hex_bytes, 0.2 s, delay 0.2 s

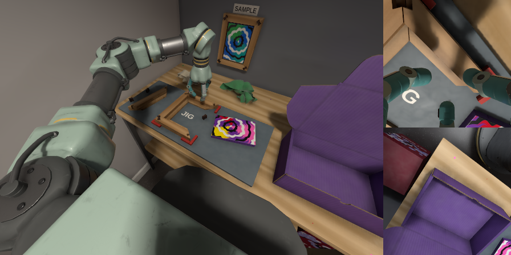R 494 198 -11, 0 100 0, -88 0 48, 142, tips 0 -82 147, 71 41 147, -71 41 147. L 40 407 539, 3 100 3, 72 -4 70, 40, tips 0 28 146, 24 -14 147, -24 -14 147. Base. Head 29 50. Camera 491, 0 77 64, 100 0 0

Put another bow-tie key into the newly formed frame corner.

8008008008008008000008008008008008008008008008006C37C27FC8237EBBBCCCE800800800800800800800800800800800800800800
